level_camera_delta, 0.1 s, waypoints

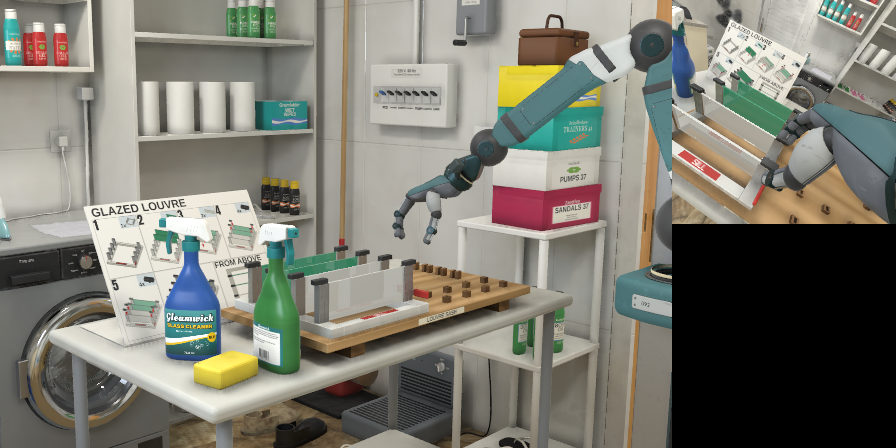R 164 313 1718, -26 94 -21, -73 -5 68, 57, tips 15 11 124, 21 83 125, 4 83 125. Base. Camera 520, 0 17 99, 100 -1 0

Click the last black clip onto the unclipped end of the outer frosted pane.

R548468482501499500502t500498500i500501500m500500500 B500500500
